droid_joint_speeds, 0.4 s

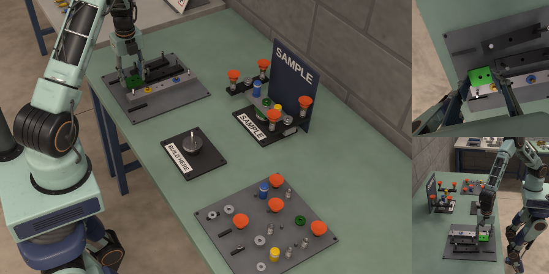R joints -39 47 21 91 -22 46 -27, 354 441 911, 1 -1 -100, 99 11 1, 57. Torso joints 416. Base. Camera 32 -833 1935, 30 63 -72, 90 -43 0

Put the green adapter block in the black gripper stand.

[0.29, -0.53, -0.12, 0.54, 0.29, -0.10, 0.44, 0.75, 0.000, 0.000, 0.000, 0.000]
